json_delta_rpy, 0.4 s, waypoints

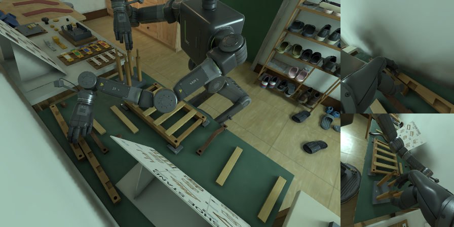R 390 -124 201, 0 0 -100, 13 99 0, 34, tips 15 22 124, 24 71 125, 6 72 125, -10 40 66, -22 39 60. L 708 208 38, 38 15 -91, -21 -95 -24, 34, tips 15 -22 125, 24 -72 126, 7 -71 125, -10 -40 66, -22 -39 59. Base. Camera 554 691 635, -31 -58 -75, -91 40 7

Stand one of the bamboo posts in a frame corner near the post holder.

{"right": {"position": {"x": 0.2, "y": 0.0, "z": -0.1}, "rotation": {"roll": 0.0, "pitch": 0.1, "yaw": 0.0}, "thumb": {"thumb_x": -0.1, "thumb_y": 0.1, "thumb_z": 0.0}, "index": {"index_x": 0.0, "index_y": -0.6, "index_z": -0.2}, "middle": {"middle_x": 0.0, "middle_y": 0.9, "middle_z": 0.2}, "ring": {"ring_x": -0.1, "ring_y": 0.2, "ring_z": -0.1}, "little": {"little_x": 0.3, "little_y": 0.0, "little_z": 0.1}}, "left": {"position": {"x": 1.0, "y": -1.0, "z": 15.1}, "grip": 0.41, "thumb": {"thumb_x": 0.7, "thumb_y": 4.1, "thumb_z": -0.1}, "index": {"index_x": 0.0, "index_y": -0.1, "index_z": -0.8}, "ring": {"ring_x": 0.0, "ring_y": 0.0, "ring_z": -0.5}, "little": {"little_x": 0.2, "little_y": 0.0, "little_z": 0.0}}, "base": {"forward": 0.2, "left": 0.0, "turn_left": 0.0}}
